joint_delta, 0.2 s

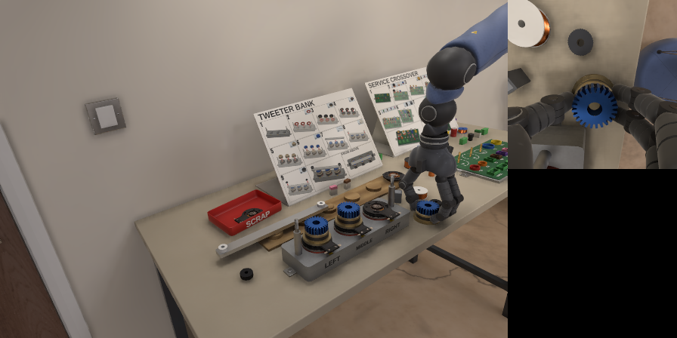R joints 121 41 -122 129 -68 11 4, 593 -206 888, -1 0 -100, -98 18 1, 43, tips 0 -33 175, 15 33 177, -15 32 178. Torso joints 581. Base. Camera 296 595 1382, 71 -58 -40, -66 -74 -11

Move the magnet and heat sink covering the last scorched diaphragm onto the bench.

R502500498500501500499485t500538484i500468489m500468489 B500500500
